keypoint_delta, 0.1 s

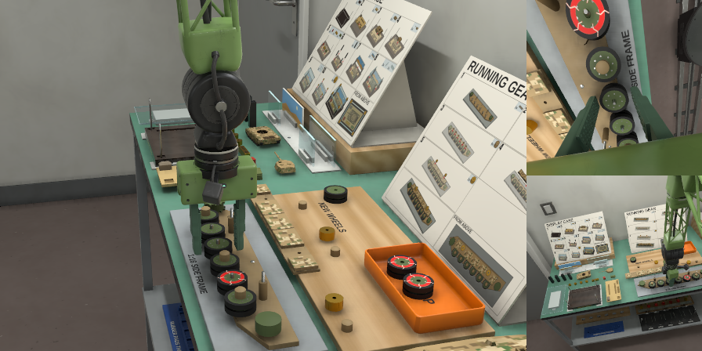R -67 546 1014, 0 100 0, -97 0 -25, 53. Base. Camera 580, 0 39 92, 100 0 0

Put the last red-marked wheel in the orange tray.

R500481497501499501501499501 B500500500
